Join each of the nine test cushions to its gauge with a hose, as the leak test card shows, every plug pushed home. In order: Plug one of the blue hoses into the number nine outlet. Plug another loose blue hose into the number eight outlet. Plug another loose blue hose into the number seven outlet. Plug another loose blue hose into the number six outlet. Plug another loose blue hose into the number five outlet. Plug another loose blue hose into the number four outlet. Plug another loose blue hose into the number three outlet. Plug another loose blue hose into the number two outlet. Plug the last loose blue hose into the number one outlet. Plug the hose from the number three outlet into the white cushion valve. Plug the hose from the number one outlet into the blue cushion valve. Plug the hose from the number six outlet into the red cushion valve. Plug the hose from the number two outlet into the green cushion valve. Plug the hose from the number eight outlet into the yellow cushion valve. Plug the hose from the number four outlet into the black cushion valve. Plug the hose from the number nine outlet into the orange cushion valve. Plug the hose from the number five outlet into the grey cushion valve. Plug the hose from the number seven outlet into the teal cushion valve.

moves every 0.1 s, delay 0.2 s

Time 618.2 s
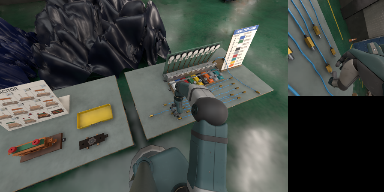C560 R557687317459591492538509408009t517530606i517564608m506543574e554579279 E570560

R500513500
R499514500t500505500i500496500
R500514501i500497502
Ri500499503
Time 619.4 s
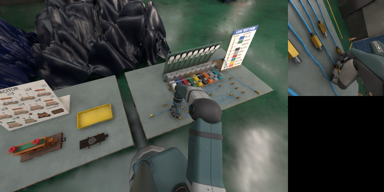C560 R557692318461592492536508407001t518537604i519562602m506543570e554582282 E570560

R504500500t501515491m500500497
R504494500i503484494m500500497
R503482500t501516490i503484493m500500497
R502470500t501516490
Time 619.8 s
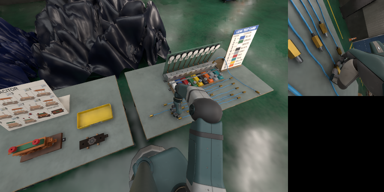C560 R557691318460591493537509407000t519537605i518561605m506543566e554581280 E570560

R501464499500500500500t501512493i502488495m500501498
R501463499t500508495i501492497m500501498
R500464500t500507496i501493498
R500466500m500501499
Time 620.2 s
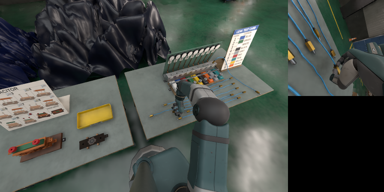C560 R558679318460591493537509407001t519537606i518561606m506544563e554572276 E570560

R500479500m500501500
R500492500
hold
hold
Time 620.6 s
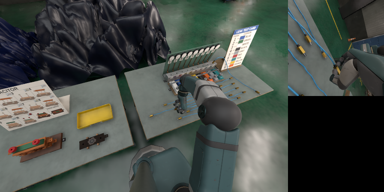C560 R558668318460591493537509407002t518536606i518561606m506545562e553567273 E570560

B501500500
B508500499
B522500497
B537500495
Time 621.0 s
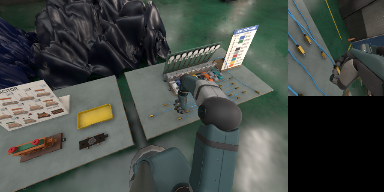C560 R558668318460591493537509408002t518536606i518561606m506545562e554567273 E570560

B550500493
Ri502492497 B557500491
B560499491
B557499491
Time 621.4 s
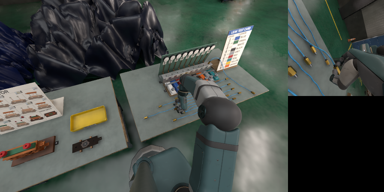C560 R558668318460591493537509408002t518536606i518561606m506545562e557567274 E570560

B549500494
B537500496
B522500497
B511500498
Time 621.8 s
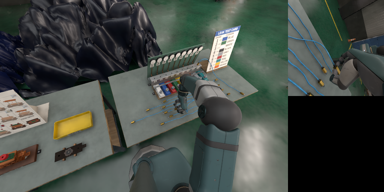C560 R558668318460591493537509408002t518536606i519560606m506545562e554567273 E570560

B514500502
B528500504
B543500507
B553500508
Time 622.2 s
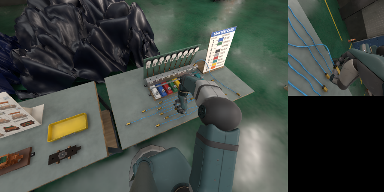C560 R559668318460591493537509408002t518536606i519560606m506545562e557567274 E570560

B559500509
B559500509
B554500508
B544500507
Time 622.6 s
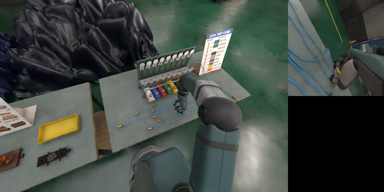C560 R558668318460591493537509407002t518536606i519560606m506545562e556567274 E570560

B530500505
B514500503
hold
hold
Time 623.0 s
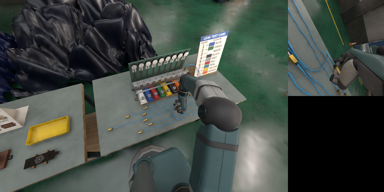C560 R558668318460591493537509408002t518536606i519560606m506545562e553567273 E570560

Rt502509496i500492496
hold
hold
hold
